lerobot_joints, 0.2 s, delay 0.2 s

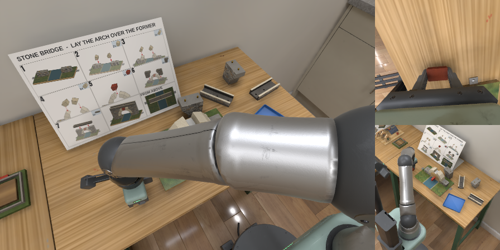R joints -49 42 -6 89 5 50 139, 450 408 20, 0 0 -100, 99 -13 0, 47. Torso joints 458. Camera 247 386 598, 48 -29 -82, -48 -88 3
{"j1.pos": -49.0, "j2.pos": 41.6, "j3.pos": -5.9, "j4.pos": 89.1, "j5.pos": 5.1, "j6.pos": 49.6, "j7.pos": 138.9, "grip.pos": 43, "t1.pos": 458.0}

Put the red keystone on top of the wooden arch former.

{"j1.pos": -45.2, "j2.pos": 35.4, "j3.pos": -5.6, "j4.pos": 90.3, "j5.pos": 3.9, "j6.pos": 54.3, "j7.pos": 134.4, "grip.pos": 34, "t1.pos": 457.8}
